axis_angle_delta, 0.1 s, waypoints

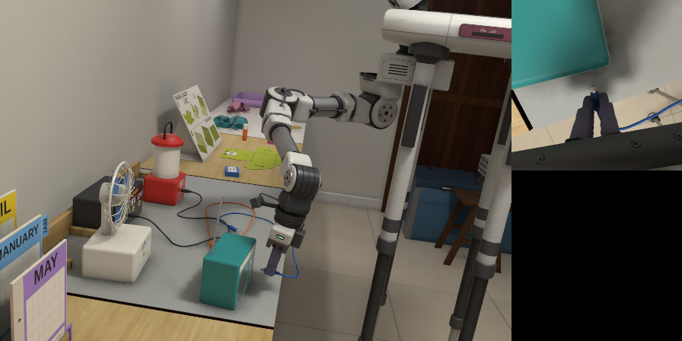R 332 594 834, 18 3 -98, 12 -99 -1, 10. Base. Camera 38 1588 1367, 33 -90 -28, -92 -37 11

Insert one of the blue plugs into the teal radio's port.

position: 1.1 1.1 -0.4; rotation: 0.81 -0.15 0.56 0.4; gripper: 0.0
base: 0.0 0.0 0.0
